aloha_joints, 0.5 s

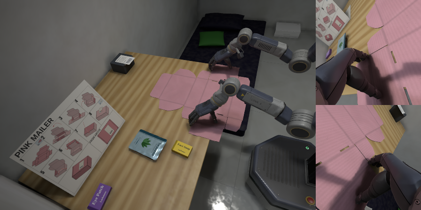R joints 10 29 -6 77 9 -73 -20, 582 -230 799, -5 -11 -99, 96 25 -7, 96, tips 15 -12 123, 21 99 125, 4 105 126, -13 107 122, -28 104 102. L joints -16 31 7 73 -27 -76 19, 583 182 797, -10 20 -97, -97 -25 5, 96, tips 15 12 123, 22 -105 125, 4 -106 125, -13 -107 121, -28 -105 102. Torso joints 565. Base. Camera 475 750 1613, 34 -56 -76, -91 -38 -14
[-0.276, 0.535, 0.118, 1.273, -0.474, -1.322, 0.335, 1.00, 0.015, 0.012, 0.123, 0.022, -0.105, 0.125, 0.004, -0.106, 0.125, -0.013, -0.107, 0.121, -0.028, -0.105, 0.102, 0.168, 0.506, -0.101, 1.336, 0.159, -1.274, -0.357, 1.00, 0.015, -0.012, 0.123, 0.021, 0.099, 0.125, 0.004, 0.105, 0.126, -0.013, 0.107, 0.122, -0.028, 0.104, 0.102, 0.565, 0.000, 0.000, 0.000]

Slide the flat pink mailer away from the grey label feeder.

[-0.276, 0.533, 0.118, 1.278, -0.473, -1.326, 0.334, 1.00, 0.015, 0.012, 0.123, 0.021, -0.107, 0.124, 0.004, -0.106, 0.125, -0.013, -0.107, 0.122, -0.028, -0.105, 0.102, 0.169, 0.505, -0.101, 1.340, 0.159, -1.279, -0.357, 1.00, 0.015, -0.012, 0.123, 0.020, 0.096, 0.126, 0.004, 0.106, 0.126, -0.013, 0.107, 0.122, -0.027, 0.104, 0.102, 0.565, 0.002, 0.000, 0.000]
